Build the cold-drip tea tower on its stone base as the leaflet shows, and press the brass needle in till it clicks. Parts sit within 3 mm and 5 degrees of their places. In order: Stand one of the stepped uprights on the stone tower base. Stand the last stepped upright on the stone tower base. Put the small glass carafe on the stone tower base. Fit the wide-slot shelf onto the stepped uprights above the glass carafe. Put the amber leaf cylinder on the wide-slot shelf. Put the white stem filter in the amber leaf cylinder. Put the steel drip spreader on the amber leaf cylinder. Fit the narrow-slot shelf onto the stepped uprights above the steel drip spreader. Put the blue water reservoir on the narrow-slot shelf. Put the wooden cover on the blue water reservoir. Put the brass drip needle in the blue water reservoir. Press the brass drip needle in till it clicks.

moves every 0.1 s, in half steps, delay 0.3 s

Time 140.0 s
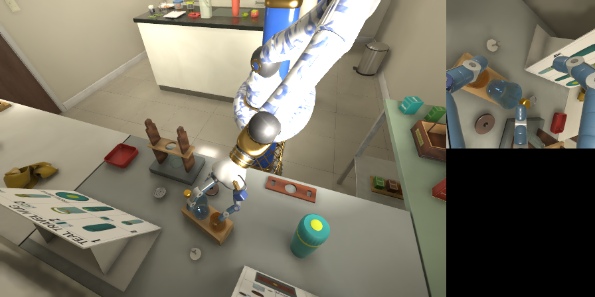C547 R481623317439572468425461554091t500446647i546527646m454527647e568527379

R502536502498512500500e518544485
R496522499500506500500e502522488
Re499506496
hold
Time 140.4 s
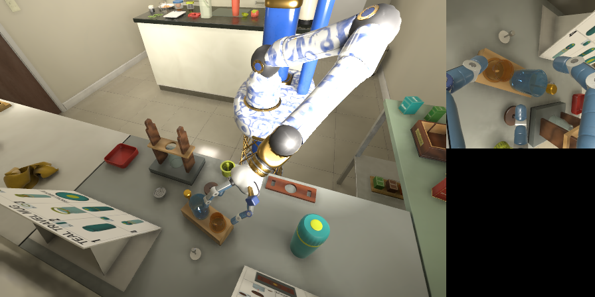C547 R489630320434571475436464568091t500446647i546527646m454527647e585542379

hold
R493516495t500502500i497498500m502498500
R484532490t500508500i492495500m507495500
R480540487t500511500i489494500m510494500
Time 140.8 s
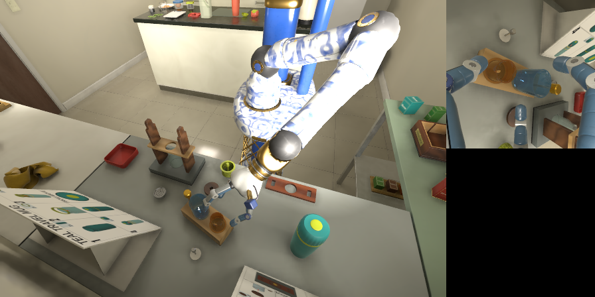C547 R488633320434571477438464570091t500446647i546527646m454527647e585545377

R480544489t500512500i490494500m510494500
R483538492t500503500i496497500m504498500
R487530496t500515497i482489495m519489495
R493516497t500504500i498499500m503498500
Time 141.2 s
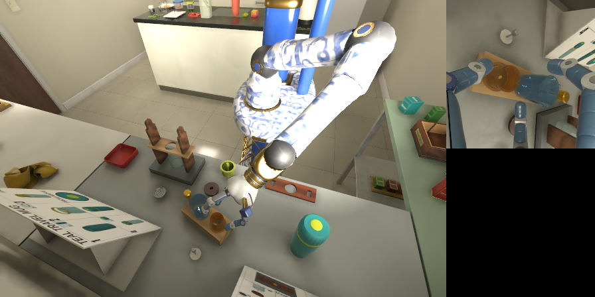C547 R485640318434571477438464569073t500455647i538522646m461522647e582549373

Rt500513497i486492496m514492496
Rt500497501i506504502m494503502
hold
Rt500494501m492504502
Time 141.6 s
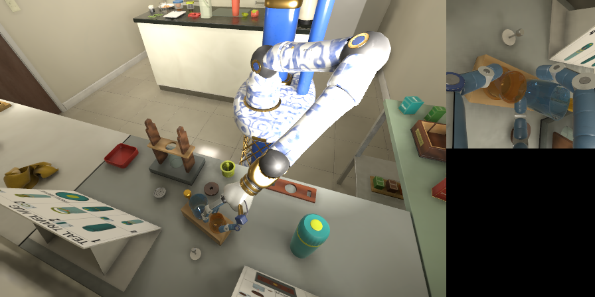C547 R483645316434571477438464569050t500465646i528516645m472516645e579553369

Rt500502501i499499501m502499501
Rt500509500i491495500m509495500
Rt500512500i490494500m511494500
Rt500502499i498499499m503499499
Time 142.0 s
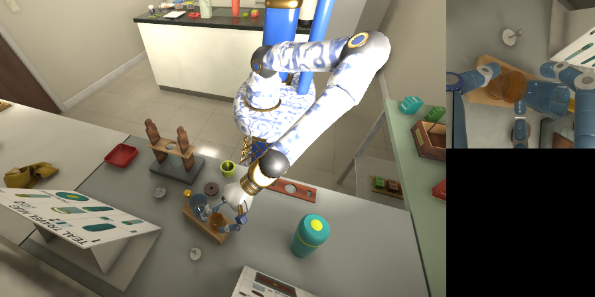C547 R483645316434571477437464569058t500462646i532518646m467518647e579552369

Rt500504498i497498498m506496497
Rm506494496
Rt500506499i496497499m506494498
Rt500506499
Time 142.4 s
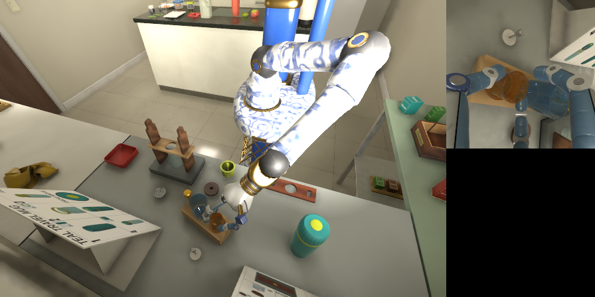C547 R483645316434571477437464569044t500469647i524514646m474517647e579552369

hold
Rm505494498
Rm505493498
R500496500
